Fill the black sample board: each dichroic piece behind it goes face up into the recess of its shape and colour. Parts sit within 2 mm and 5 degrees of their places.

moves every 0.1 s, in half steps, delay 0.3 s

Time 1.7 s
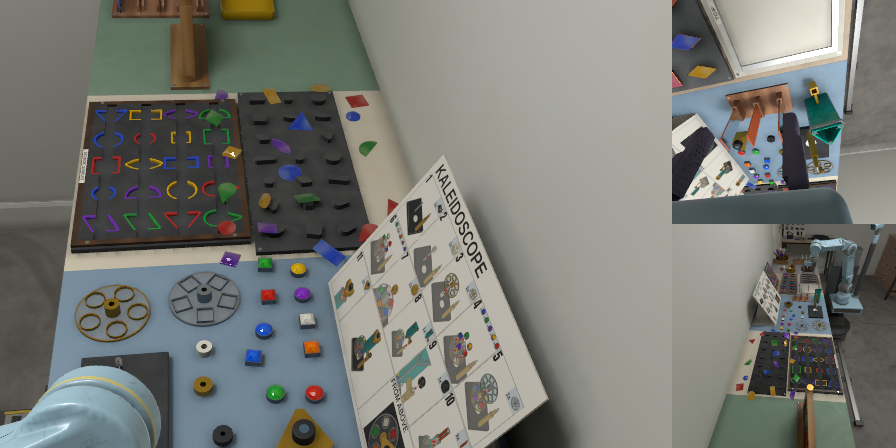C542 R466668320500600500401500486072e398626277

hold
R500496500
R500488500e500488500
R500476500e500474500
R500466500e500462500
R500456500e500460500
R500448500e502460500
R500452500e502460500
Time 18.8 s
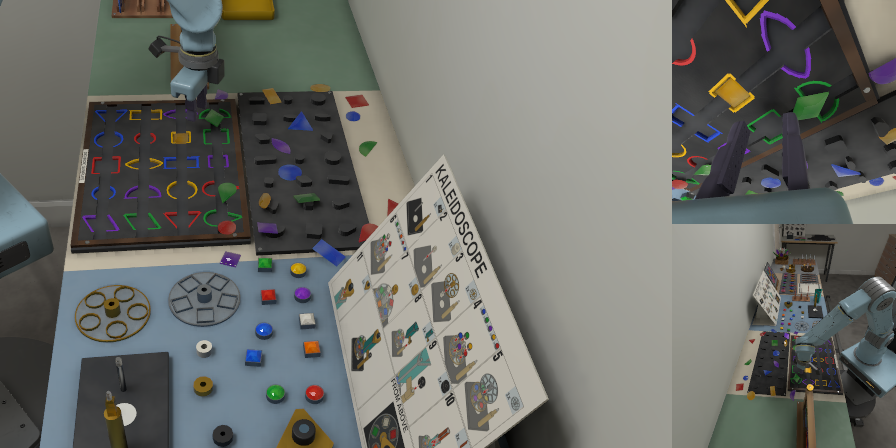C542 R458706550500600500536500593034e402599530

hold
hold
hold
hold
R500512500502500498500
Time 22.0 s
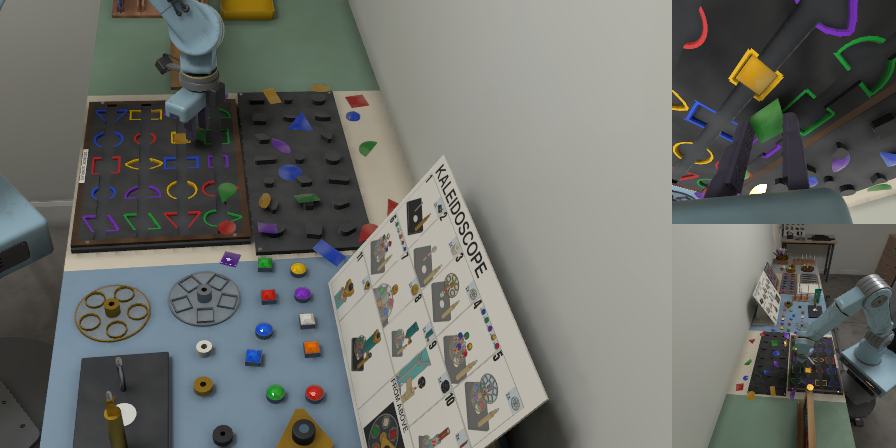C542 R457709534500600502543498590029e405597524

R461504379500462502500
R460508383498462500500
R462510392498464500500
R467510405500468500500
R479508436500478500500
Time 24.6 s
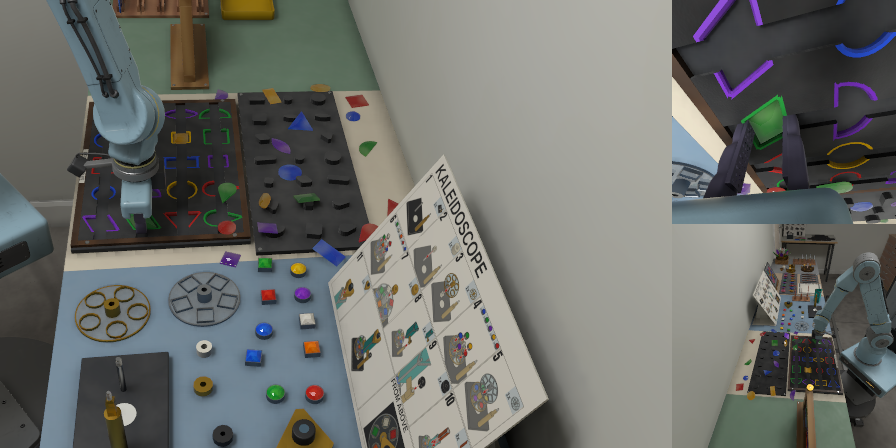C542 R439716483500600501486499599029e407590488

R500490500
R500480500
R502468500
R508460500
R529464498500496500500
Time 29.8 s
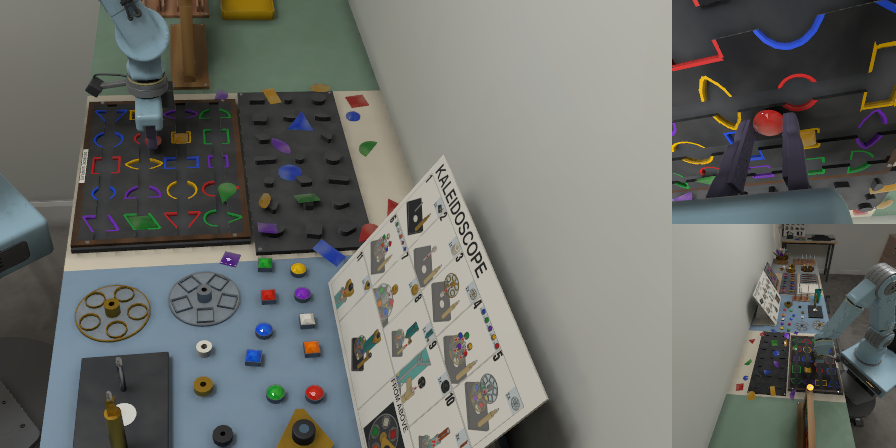C542 R435711533500600501484499599028e397590515

hold
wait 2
R500504500
R500510500500500502500
R500512500
R500510500
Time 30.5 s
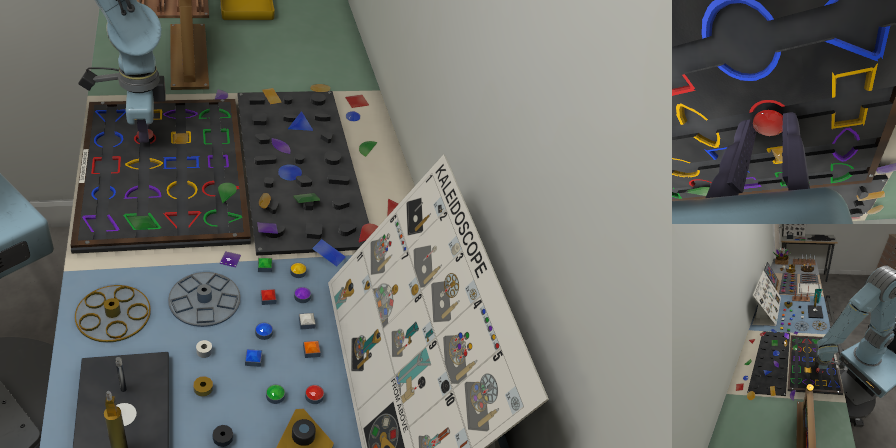C542 R431712539500600501486499599028e395591520

R500508500
R500508500
hold
hold
R500502500500500500510
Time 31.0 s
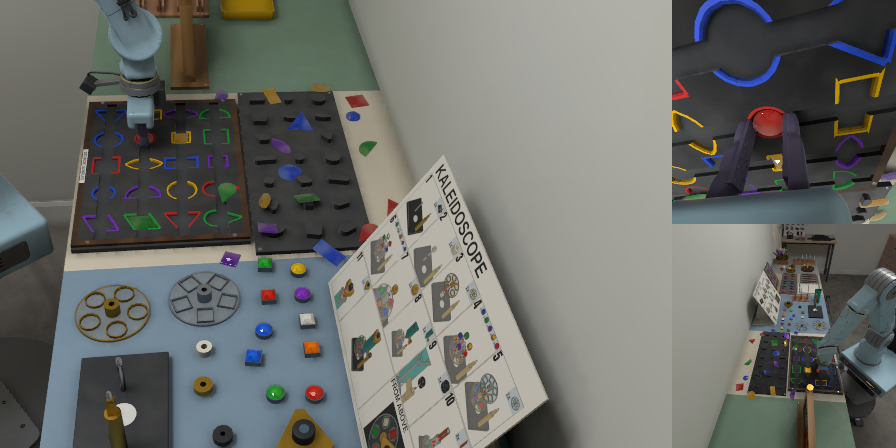C542 R431715539499600501486499599028e397592521

R500502500500500500504
hold
hold
R500498500
R500490500
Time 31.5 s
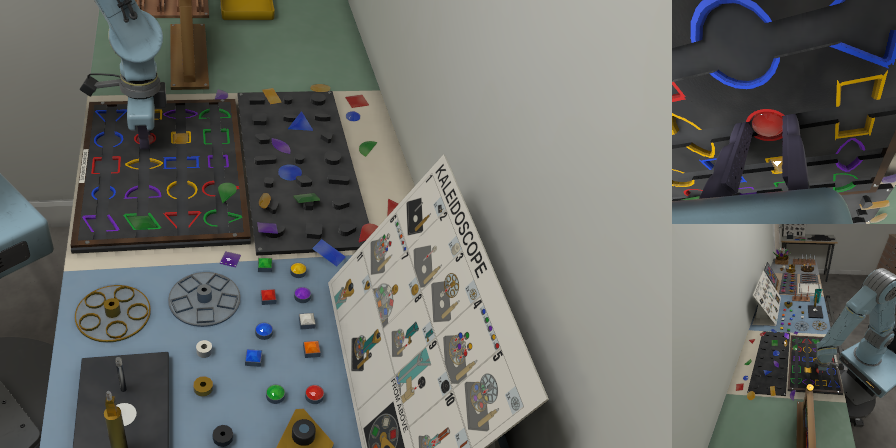C542 R431716539499600501486499599032e398593521

R500478500
R500468500
R502460498500504500507
R515464489500520500500
R530472474500540500500
R551484456500562500500
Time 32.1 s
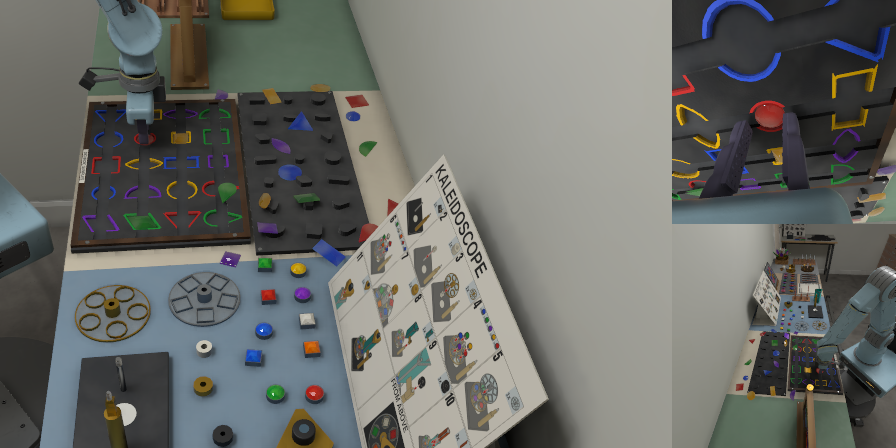C542 R431711539499600501486499599032e395590519

R566494443500578500496
R576500435500584500500
R578502431498586500500
R578500431498586500500
R576502433500586500500
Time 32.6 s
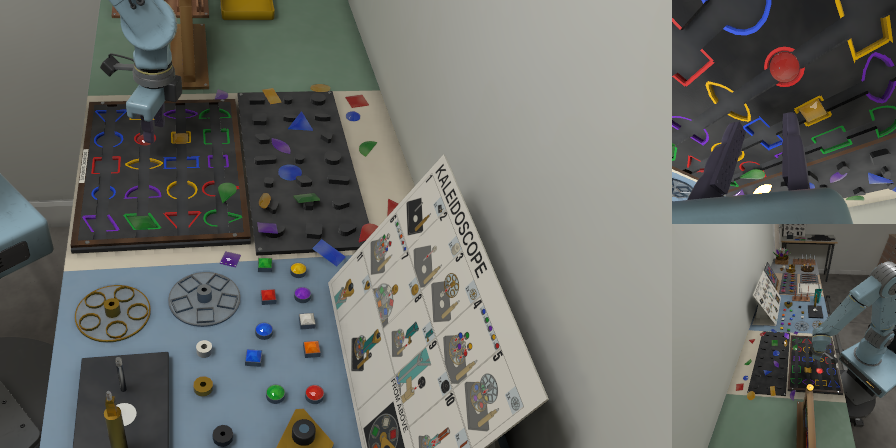C542 R441705530500600501530499595039e394589516

R576504433500586500500
R576508433500586500500
R571510438500582500500
R559512445500572500500
R541510464500552500500
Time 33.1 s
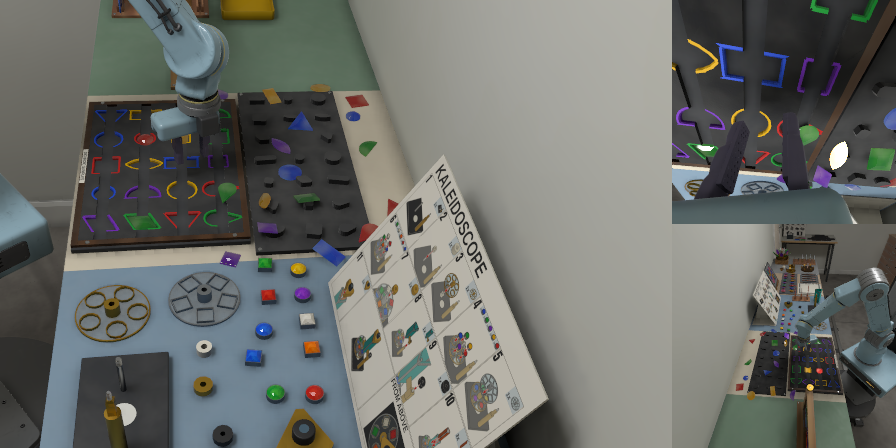C542 R462705511500600501590500543035e407596517

R520508482500528500500
R506504493498510500500
R502500498
R500500500500500500500
R500500500
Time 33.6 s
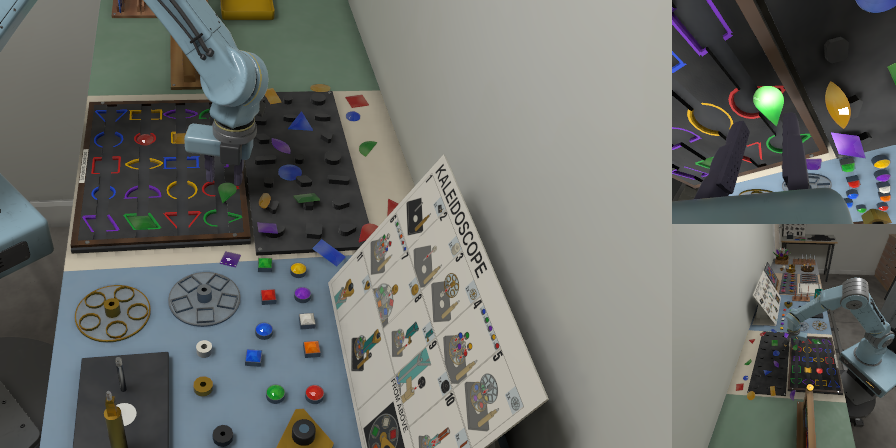C542 R476708499499600501599501487035e418604519

R500502500
R500510502500500498500
R500520500
R500524500
R500522502
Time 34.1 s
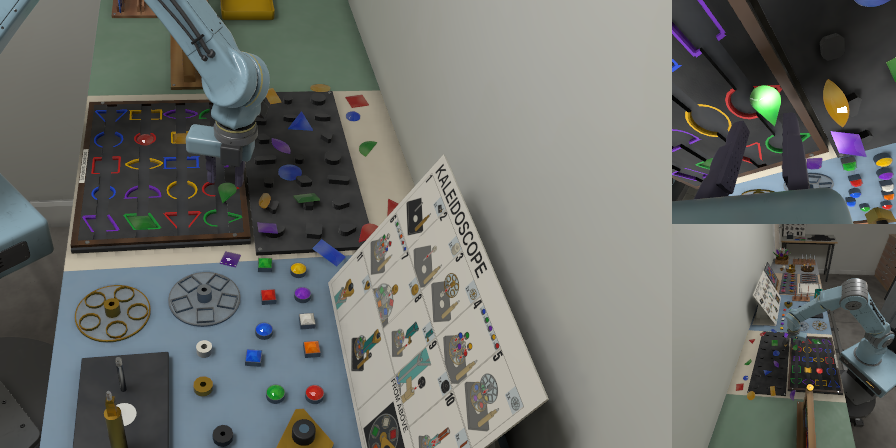C542 R476708498499600500599501486035e418604520

R500516502
R500510500
hold
R500502500
R500500500500500500493
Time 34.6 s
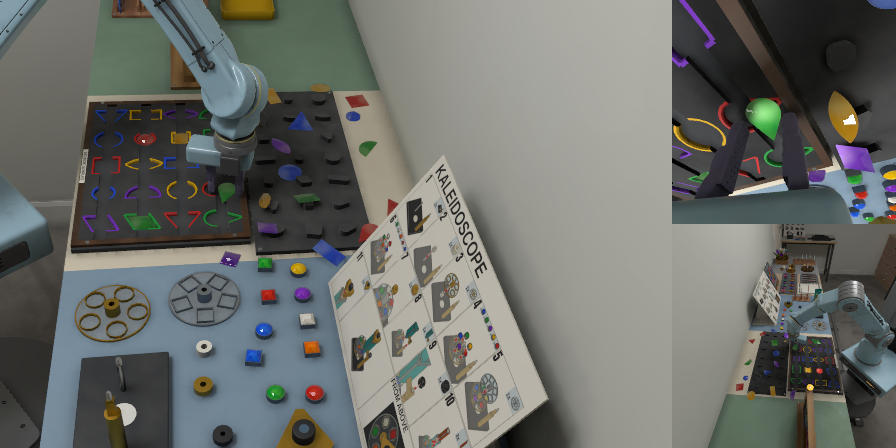C542 R476714499500600501599500486035e421607520

hold
hold
R500500500500500500494
hold
hold
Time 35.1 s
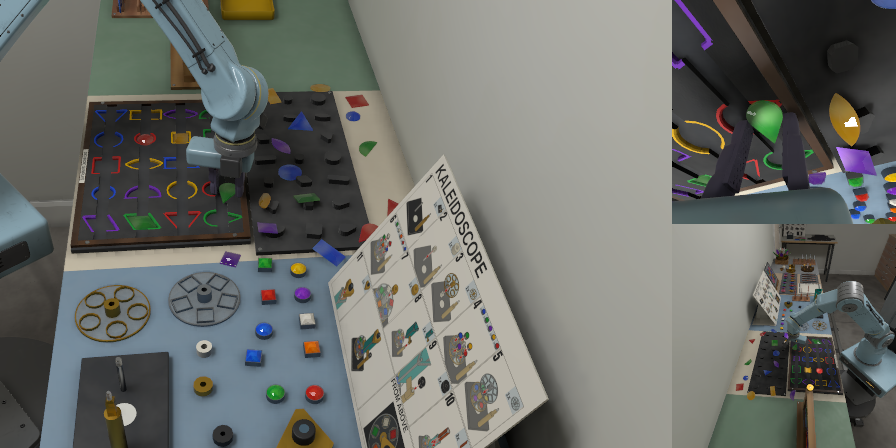C542 R476714499500600501599500486030e421607520

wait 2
R500496500
R500492500
R500488500500496500500
R500488498500488500500
R497490493500464500500
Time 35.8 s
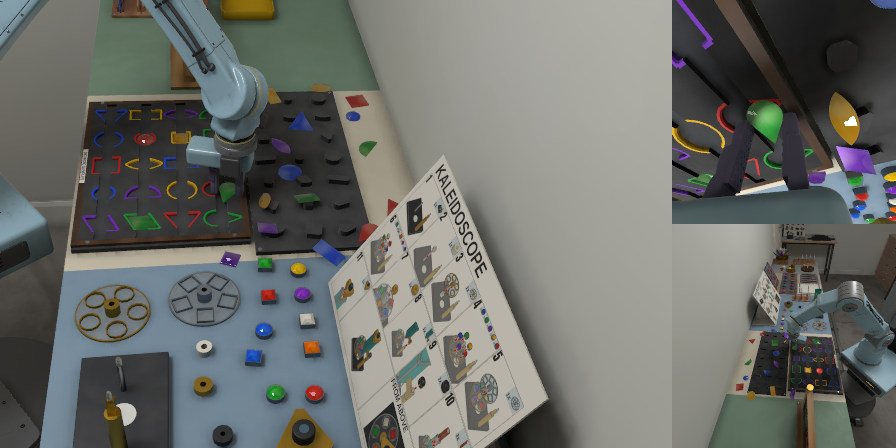C542 R476714499500600501599500486030e421607520

R495494487500438500500
R492498482500418500500
R490500479500408500500
R490500479500404500500
R491500477500402500500
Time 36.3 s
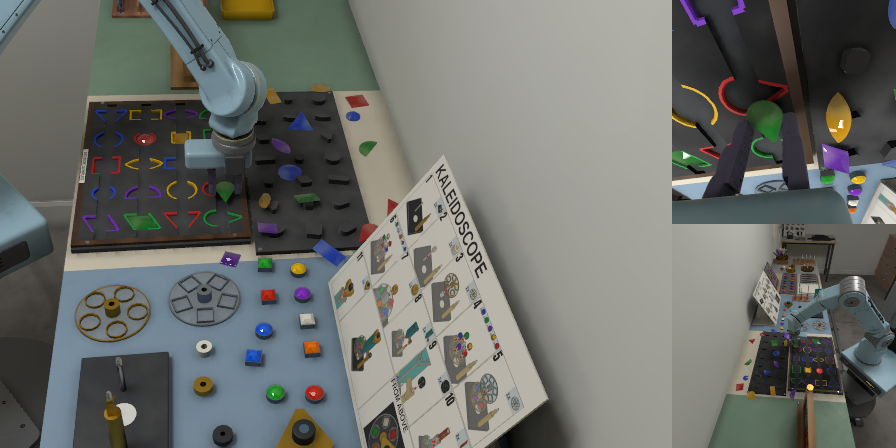C542 R475711497500600501598500521030e420604516

R489502477500400500500
R490502479500402500500
R492502482500406500500
R492502482500416500500
R495502487500440500500
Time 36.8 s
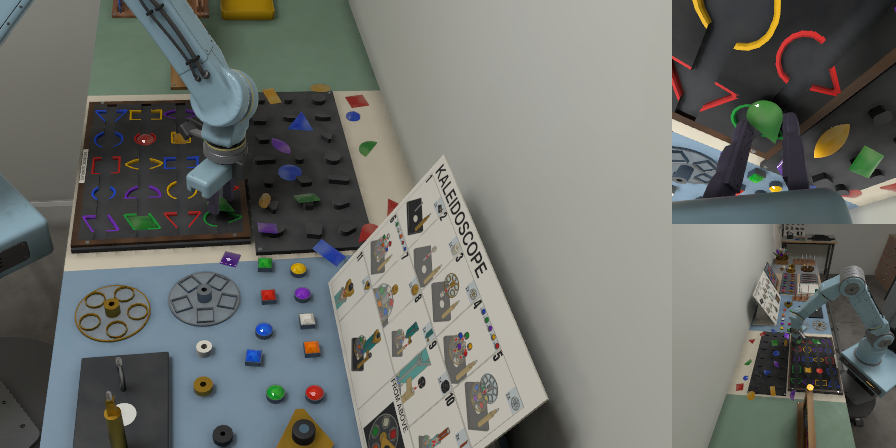C542 R472712491500600501542500591030e420600501

R497502493500468500500
R498500500500486500500
hold
R500500500
hold
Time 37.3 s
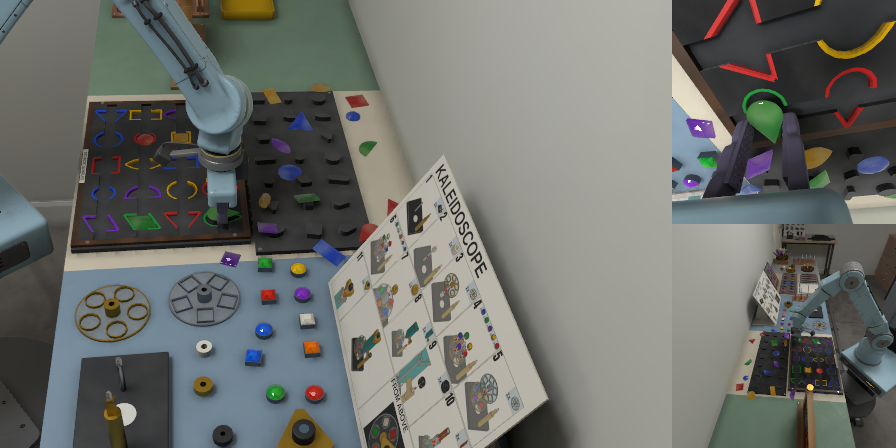C542 R471712487500600500487500599030e420598492

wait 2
R500506500
R500510500500498500500
R500512500
R500510500
R500510500
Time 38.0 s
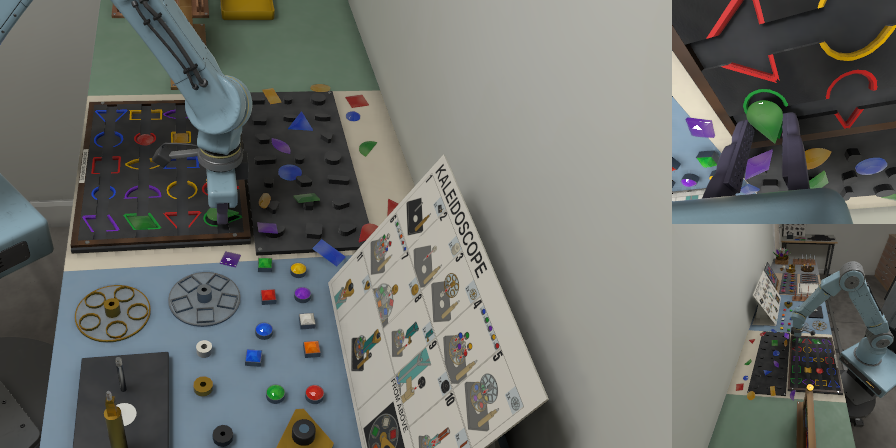C542 R471713487500600500486500599030e420598492

R500508500
hold
R500502500
hold
hold
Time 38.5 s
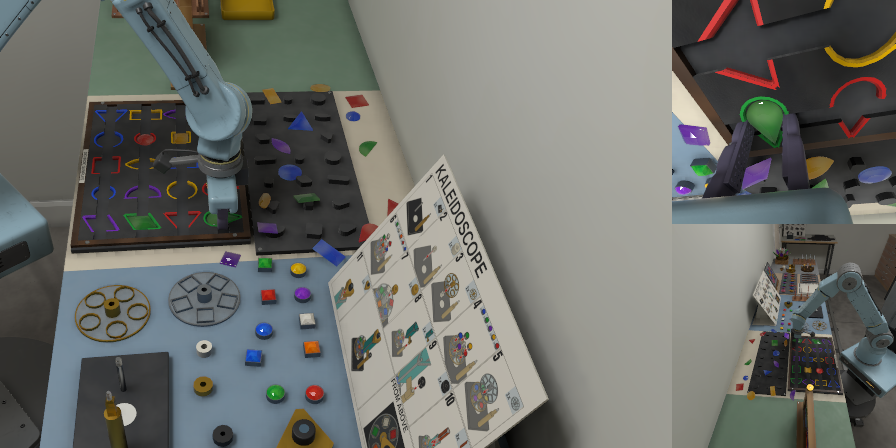C542 R471715487500600500486500599030e422600492

R500500500500500500510
R500500500500500500504
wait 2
R500496502
R500488502
R500480500
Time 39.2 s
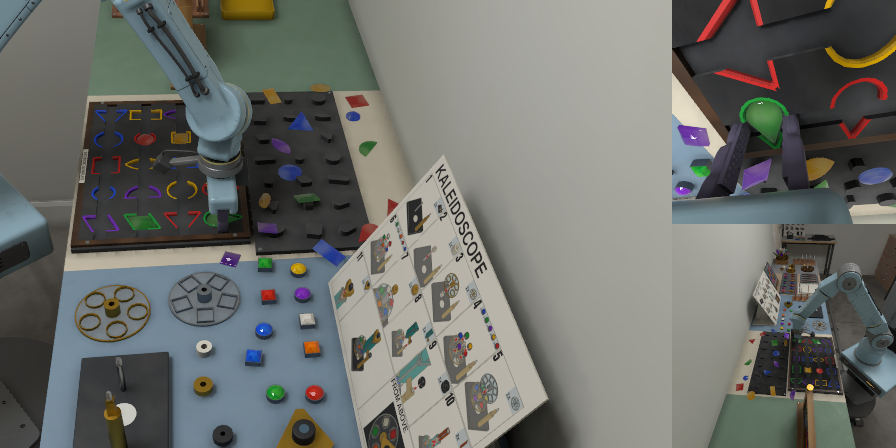C542 R471716487500600500486500599034e422600492

R500472498500502500500
R506474481500510500496
R514484454500524500500
R522498429502538500500
R529508414500548500500
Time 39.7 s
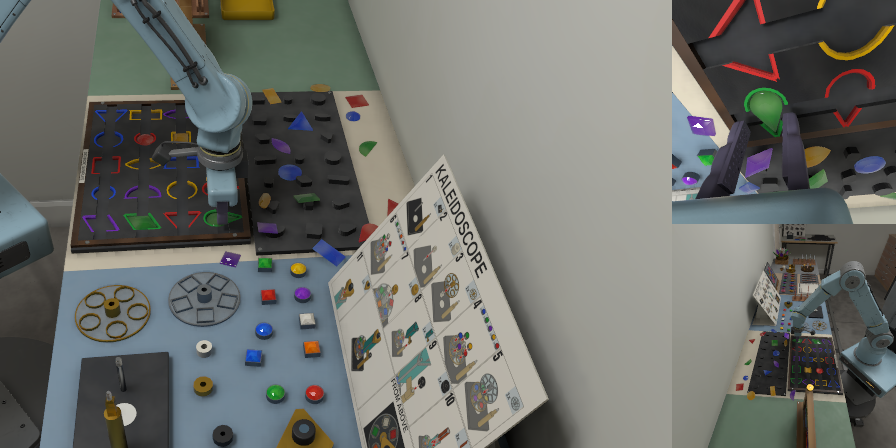C542 R471711487500600500487500599034e419598492

R526510420500544500500
R515508448500528500500
R507506475500514500500
R504504493
hold
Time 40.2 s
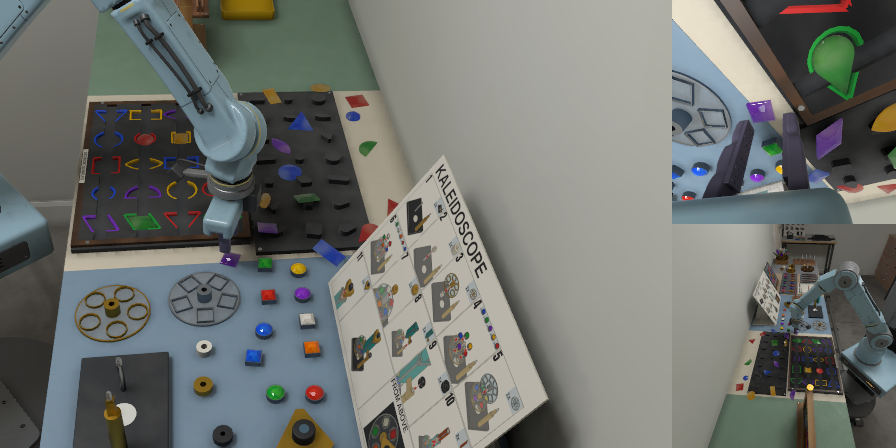C542 R477711468500600501522499597030e423601486

hold
hold
R500510500
R500522500500498500500
R500526500
R500520502
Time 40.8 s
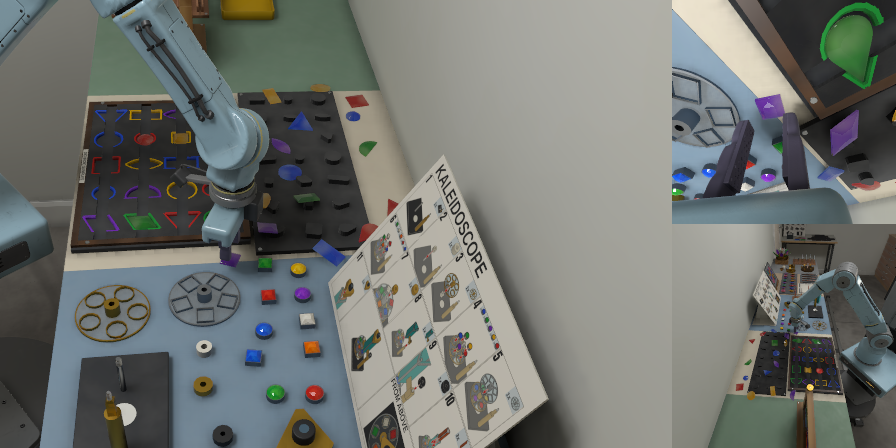C542 R477712466500600501526499597030e424602484

R500514502
R500510500
R498506498
hold
R500500500
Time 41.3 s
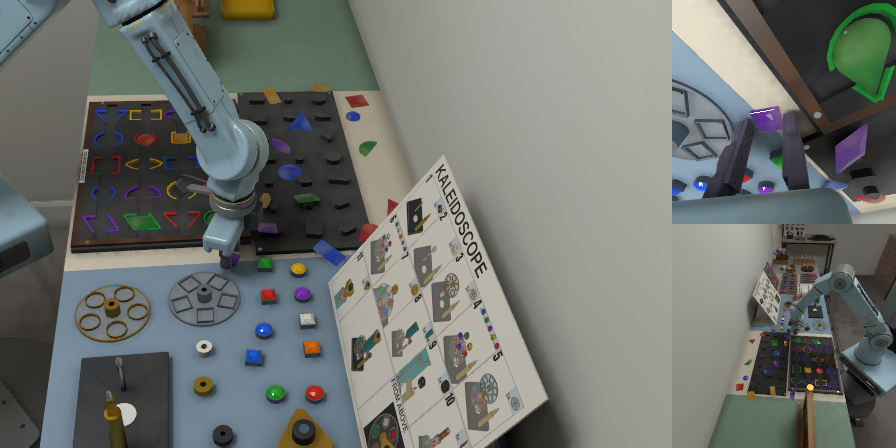C542 R478717466500600501525499597030e427604484

R500500500500500500493
hold
R500500500
R500500500500500500494
hold
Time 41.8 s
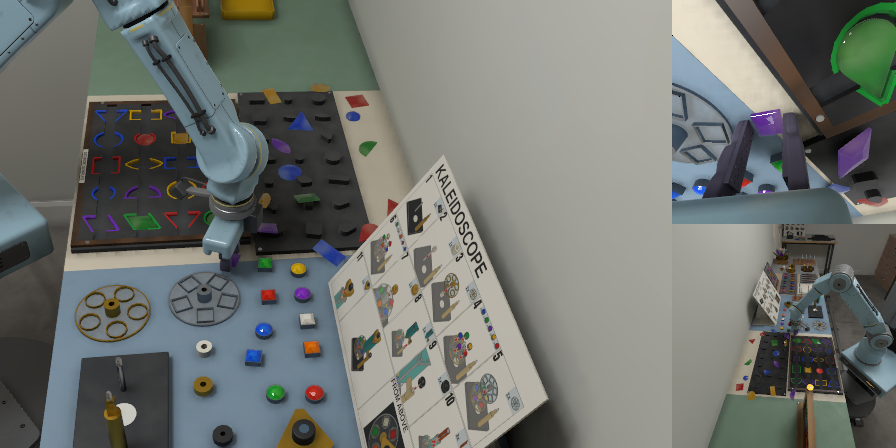C542 R477718466500600501525499597030e428605484

hold
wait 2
R500490500
R500480500
R500472502
R501468504
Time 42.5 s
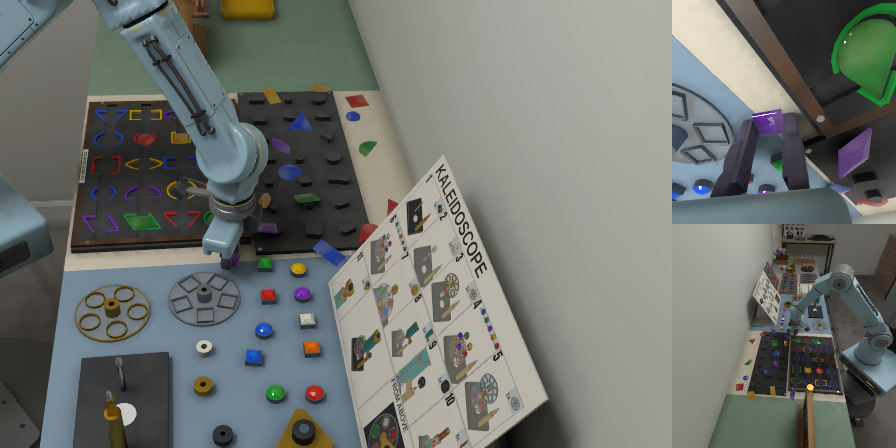C542 R477718466500600501525499597025e428605484

R498470520500496500500
R492478539500490500500
R486490575500484500500
R480498602500480500500
R477500618500478500500
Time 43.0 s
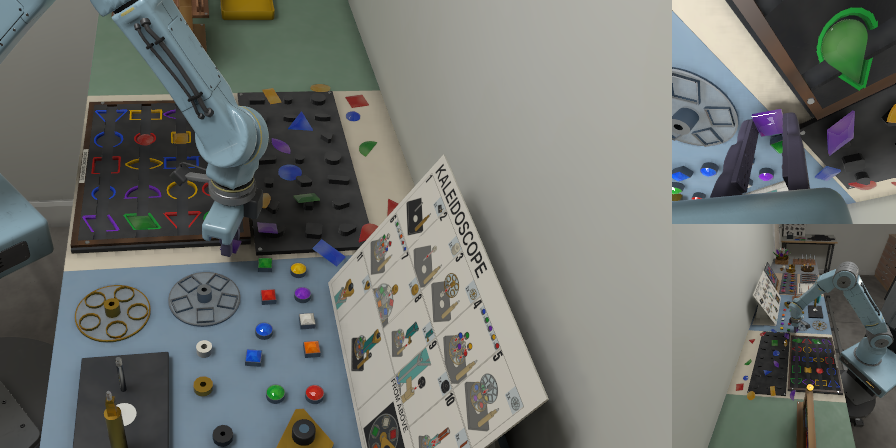C542 R477711468500600501524499597025e424601485

R473500623500478500500
R473504625500478500500
R475508624500478500500
R477510614500478500500
R481512598502480500500
